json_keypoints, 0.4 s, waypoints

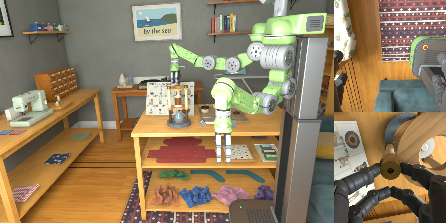R 616 -479 313, 0 1 -100, 16 99 1, 20, tips 18 -17 147, 18 19 147, -18 5 142, -18 -5 142. L 326 475 218, 1 0 -100, 0 -100 0, 126, tips 18 74 147, 18 -74 147, -18 -74 147, -18 74 147. Base. Camera 393 1387 685, 15 -94 -31, -99 -14 -5
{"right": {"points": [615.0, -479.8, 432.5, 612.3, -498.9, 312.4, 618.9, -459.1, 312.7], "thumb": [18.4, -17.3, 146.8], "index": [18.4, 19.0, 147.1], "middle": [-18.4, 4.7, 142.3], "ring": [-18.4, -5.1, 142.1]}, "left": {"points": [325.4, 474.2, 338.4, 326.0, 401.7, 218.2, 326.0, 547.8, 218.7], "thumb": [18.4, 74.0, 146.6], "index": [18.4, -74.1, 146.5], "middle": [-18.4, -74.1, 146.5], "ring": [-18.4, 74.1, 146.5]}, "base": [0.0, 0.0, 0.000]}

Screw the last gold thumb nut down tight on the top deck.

{"right": {"points": [603.3, -491.6, 433.1, 592.7, -496.9, 312.9, 616.2, -486.3, 313.2], "thumb": [18.3, 13.1, 130.9], "index": [18.4, -22.6, 122.6], "middle": [-18.4, -20.9, 125.7], "ring": [-18.4, 20.1, 126.0]}, "left": {"points": [324.9, 474.7, 338.4, 325.6, 402.1, 218.1, 325.5, 548.2, 218.7]}}
